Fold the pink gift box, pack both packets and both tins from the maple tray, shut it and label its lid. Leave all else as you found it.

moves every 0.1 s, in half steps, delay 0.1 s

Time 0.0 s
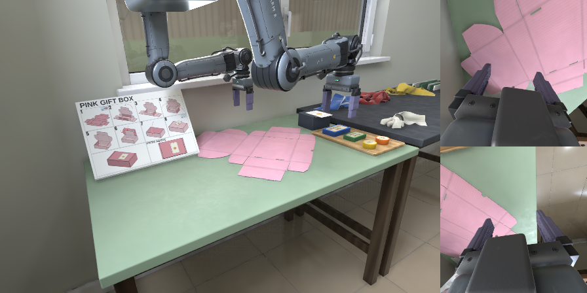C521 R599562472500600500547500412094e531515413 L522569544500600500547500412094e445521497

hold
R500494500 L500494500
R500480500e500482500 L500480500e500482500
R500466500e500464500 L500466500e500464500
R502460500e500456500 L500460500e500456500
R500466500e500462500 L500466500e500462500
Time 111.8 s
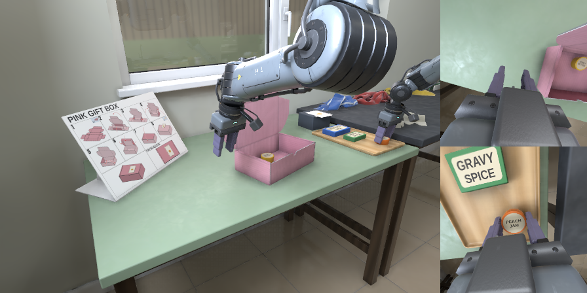C521 R667605512492599515588500548051e689496437 L497575435481595524579500561038e535503338

R484428499
R456432495500498500500
R422458493500496500500
R398476491500496500500
R392482491500496500500
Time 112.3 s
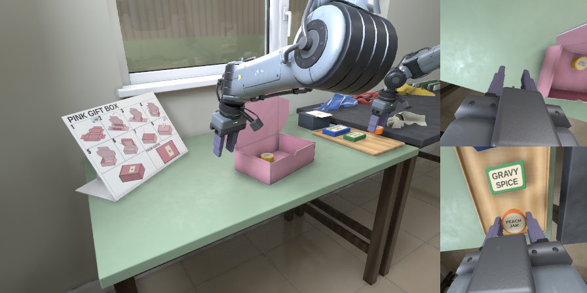C521 R652591510492599515587499550051e688496433 L497575435481595524579500561038e535503338

R392482491500496502500
R394484491500496502500
R392484491500496500500
R392482491500496500500
R392482491500494500500
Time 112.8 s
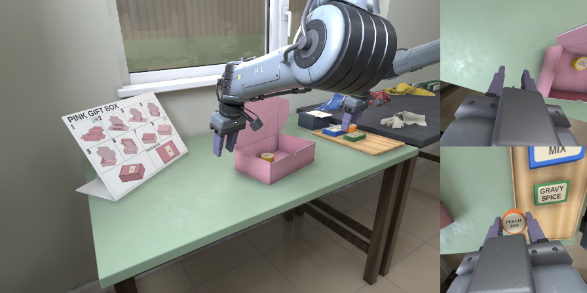C521 R622587508491599515585500553051e678502435 L497575435481595524579500561038e535503338

R394484491
R394484491500496500500
R395484489500496502500
R397486483500496502500
R402488473500496500500
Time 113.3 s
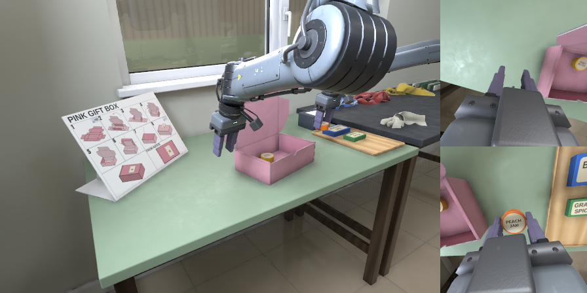C521 R593582504490598514582500557051e668507444 L497575435481595524579500561038e535503338

R409490458500496500500
R418496442500494500500
R425500429
R427500423500496500500
R425500421498496502500
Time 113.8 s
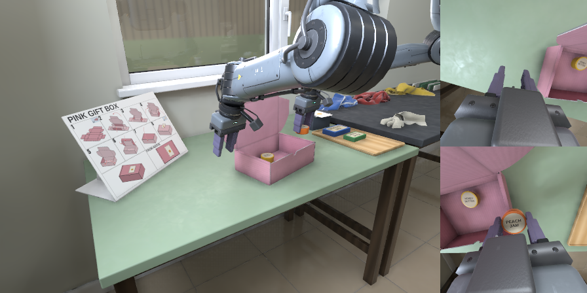C521 R570581488490599514580499560051e661510455 L497576435481595524579500561038e535503338

R425500419498496502500
R425500419500496500500
R429500425500494500500
R455500453
R485500481
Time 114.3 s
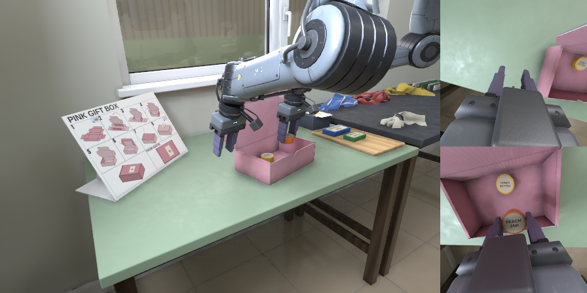C521 R553581470489599513578500563051e649511460 L497575435481595524579500561038e535503338

hold
hold
R498540498
R498578496e478500503
R498590496
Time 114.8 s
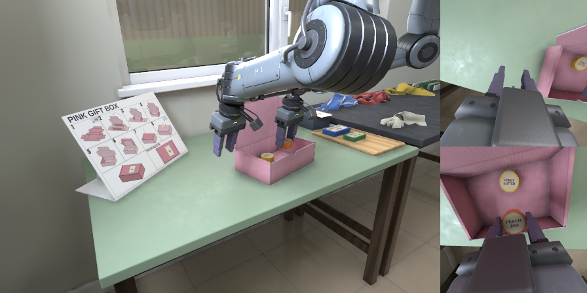C521 R552590468489599513578500563051e645511460 L497576434481595524579500561038e535503338

R498584500
R500566500
R502542498500502500508
R500520500
hold
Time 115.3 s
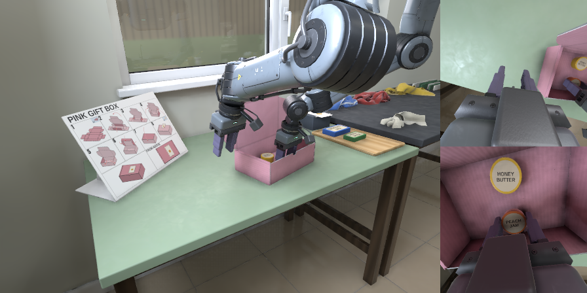C521 R552606468490599513578500562053e639511459 L497575435481595524579500561038e535502338

hold
hold
hold
R500454500
R502408500
R506396504
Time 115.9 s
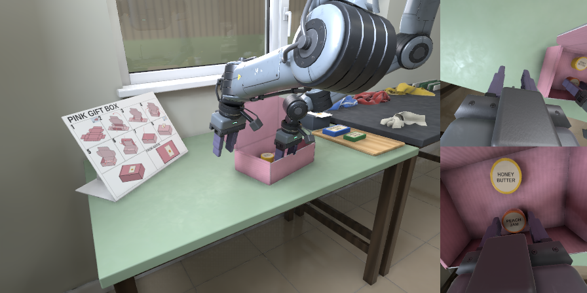C521 R552602468489599513578500562059e641511460 L497575434481595524579500561038e535502338

R511410511500496500521
R532442532500484500500
R557476554500472498500
R571498571500466498500
R573508575500462500500e553492480
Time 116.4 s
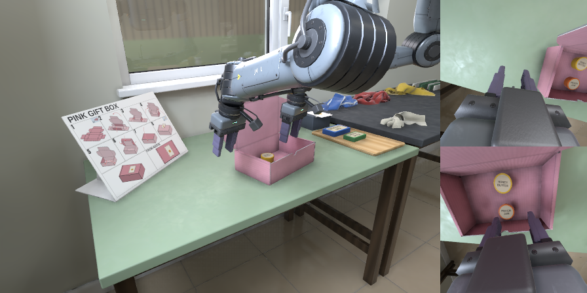C521 R559582475488599512570500571059e654510459 L497575435481595524579500561038e535502338

R575510575500462500500
R577508577500464500500
R577510575500464500500
R575512575500464500500
R575510575500464500500e518492531
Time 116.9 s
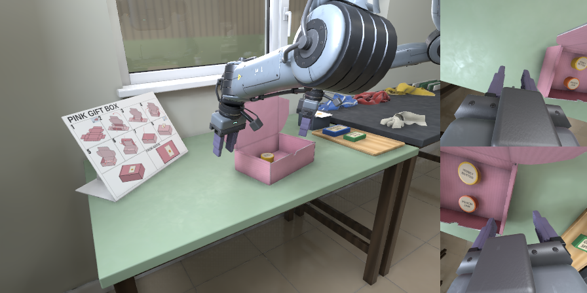C521 R581585497484599506538500592080e665508455 L497575434481595524579500561038e535503338

R577508575500462500500
R577508577500462498500
R575510575500464498500
R575510575500464500500
R577510575500464500500
